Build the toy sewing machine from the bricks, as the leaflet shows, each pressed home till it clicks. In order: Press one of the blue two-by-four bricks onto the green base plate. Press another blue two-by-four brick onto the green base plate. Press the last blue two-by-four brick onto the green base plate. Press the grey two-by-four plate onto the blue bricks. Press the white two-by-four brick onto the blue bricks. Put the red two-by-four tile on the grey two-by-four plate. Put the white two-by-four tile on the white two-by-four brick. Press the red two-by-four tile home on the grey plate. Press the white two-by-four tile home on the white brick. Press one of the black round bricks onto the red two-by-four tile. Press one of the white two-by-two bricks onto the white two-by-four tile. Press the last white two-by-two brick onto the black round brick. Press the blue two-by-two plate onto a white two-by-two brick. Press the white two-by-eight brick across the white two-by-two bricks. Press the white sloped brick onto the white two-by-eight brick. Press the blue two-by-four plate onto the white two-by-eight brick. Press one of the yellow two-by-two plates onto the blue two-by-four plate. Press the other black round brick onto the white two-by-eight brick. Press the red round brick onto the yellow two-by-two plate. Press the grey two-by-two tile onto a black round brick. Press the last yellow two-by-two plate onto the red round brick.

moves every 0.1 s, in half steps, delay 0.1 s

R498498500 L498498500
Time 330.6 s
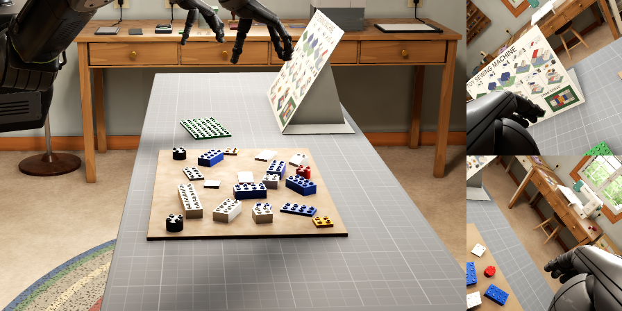C518 R515566591500600500592500540080t513490603i518589604m503590605r489590602l476588586e451521519 L484578701500600500408500460081t513510603i518411604m503410605r489410602l476412586e397532730

hold
Li501500500r500509501l500502501
Lm501500500r500536496l502520506
Li502500500m502500500r502554473l505545497
Lr502546457l506552474
Lr502522461l504535460
Lr501504479
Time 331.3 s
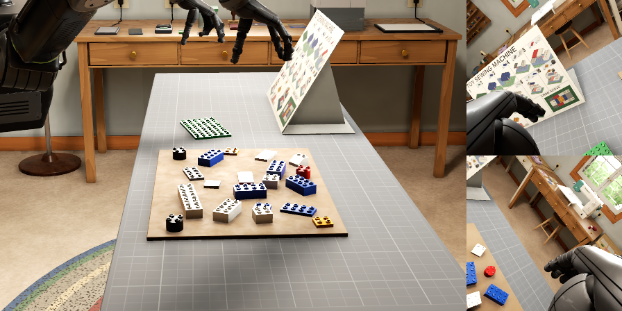C518 R516566591500600500592500540080t513490603i518589604m503590605r489590602l476588586e451521519 L484578701500600500408500460081t513510603i520411604m505410605r491466571l481463575e397532730

Ll500501486
Li500501500r500500495l500499495
R504494499 L498502489500504500500t500494501i500509501m500506500
R518486499 L501508474500512500500t500489501i500514501m500512500
R545480498 L503524448500524500500t500489501i500514501m500512500
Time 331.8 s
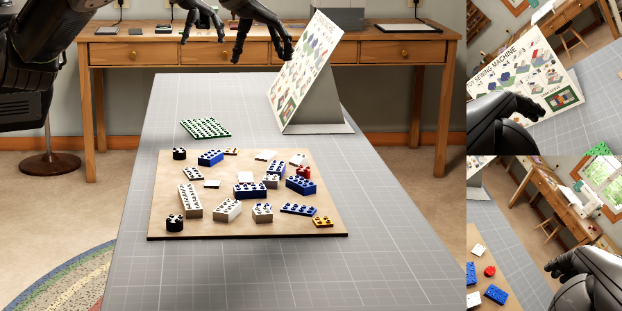C518 R516566591500600500592500540080t513490603i518589604m503590605r489590602l476588586e451521519 L484578700500600500408500461080t513508604i520416605m505413605r492466556l482467550e397532730

R576482497 L506544422500536500500t500489500i500505500m500512500
R598490497 L510566400500546500500t500495500i500503500m500505500
R608500497500500498500 L512582386500552500500i500499500m500501500e556526482
R596510497 L512592378498556500500t500490500i500506500m500504500r500500499l501500499e565530475
R572516497 L510598376498556500500t500498500i500502500m500502500r500499500l501500500e570536470
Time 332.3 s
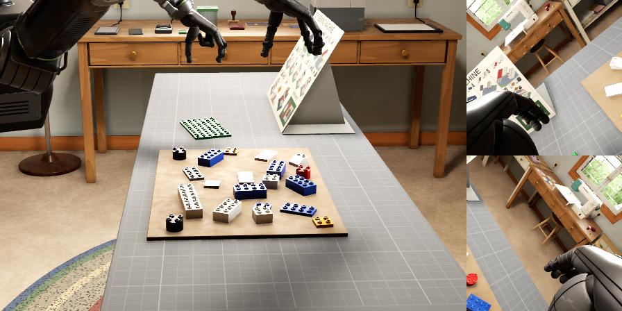C518 R534564590499600500592501540080t513490603i518589604m503590605r489590602l476588586e461520529 L487590681499600501400500490058t513496604i520426606m505425605r491467555l482467550e408537726

R541516497 L510600378498556498500t500491500i500504500m500505500r500500499l500500499e575546465
R518508499 L509604382498554498500t500503500i500498500m500499500r500500501l500500501e578556459
L508602390498552500500m500499500e575558455
L508598400498546500500i500498500e569560454
L506586420498538500500e556556457
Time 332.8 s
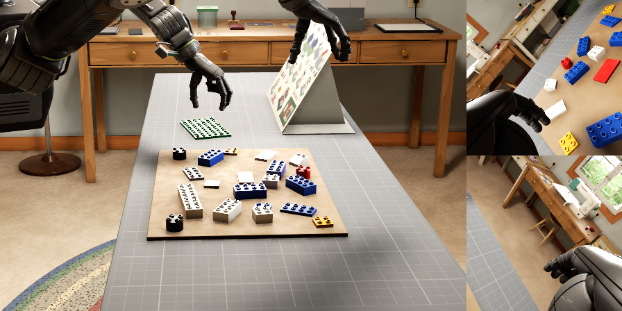C518 R542566590500600500592500540080t513490603i518589604m503590605r489590602l476588586e464522531 L490612655499600501405499530053t513493605i520428606m505428605r492466556l482467550e424547718

L504568442498528498500e541544467
L500546465e524532480
hold
hold
hold
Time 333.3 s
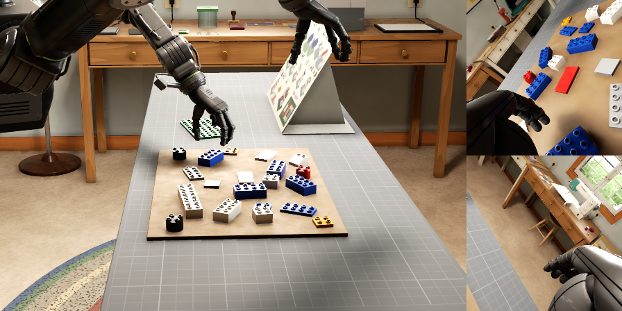C518 R542566590500600500592500540080t513490603i518589604m503590605r489590602l476588586e463522531 L491624645500600500411500545054t513494605i520427606m505427605r492466556l482467550e429553713

L498498500500502500500
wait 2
L498500502
R496498501
hold
R493496503 L495498503
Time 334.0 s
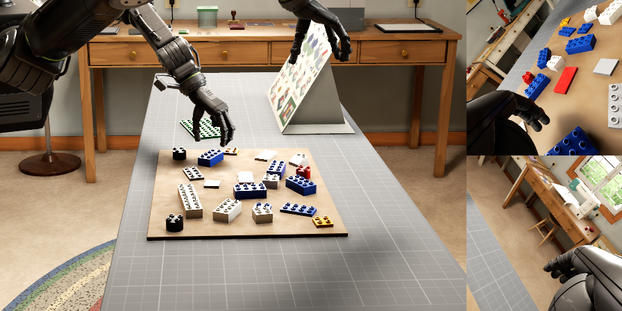C518 R542566590500600500592500540080t513490603i518589604m503590605r489590602l476588586e463522531 L491624645500600500411500545054t513494605i520427606m505427605r492466556l482467550e429553713

hold
R494496501
hold
hold
hold
L498518498t500498500i500501500m500502500
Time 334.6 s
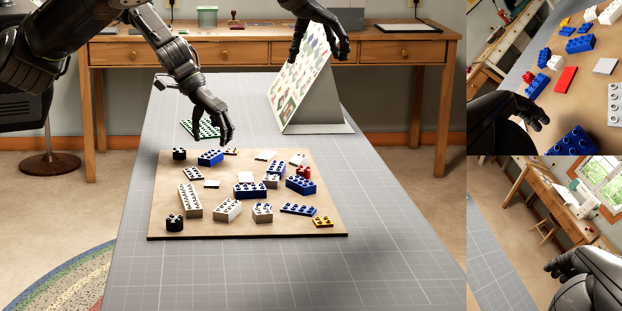C518 R542566590500600500592500540080t513490603i518589604m503590605r489590602l476588586e463522531 L491624645500600500411500545054t513494605i520427606m505427605r492466556l482467550e429553714

L499536494t500495500i500504500m500505500
L499546494
L498540498t500495500i500504500m500505500
L498528500t500496500i500504500m500505500
L498516502t500496500i500505500m500505500
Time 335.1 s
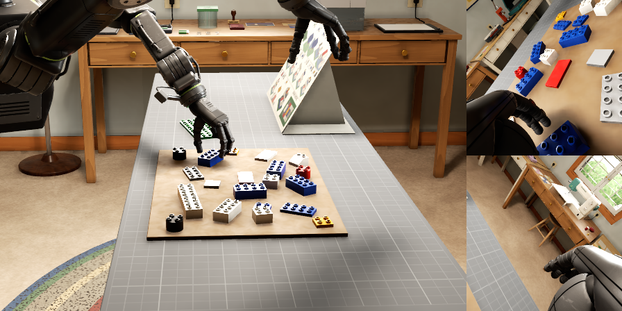C518 R542566590500600500592500540080t513490603i518589604m503590605r489590602l476588586e463522531 L491632644500600500411500546043t513488605i520432606m505434605r492466556l482467550e431559713

L498506502t500496500i500505500m500505500
R496498501 L498502502t500496500i500505500m500505500
Lt500496500i500506500m500505500
Lt500496500i500506500m500505500
Lt500496500i500506500m500505500
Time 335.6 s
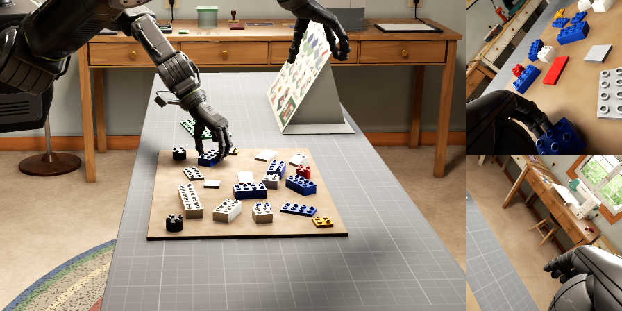C518 R542566590500600500592500540080t513490603i518589604m503590605r489590602l476588586e463522531 L491633645500600500411500546030t513483605i520440606m505441605r492466556l482467550e431560712

Lt499500500i500506500m500501500
Lt500494499i500503499m500503499r500500499l500500499
Lt501482496i499508498m500508497r500500498l500500498
Lt503470491i498512496m500513495r500500497
Lt503469489i498514495m499514494l501500498
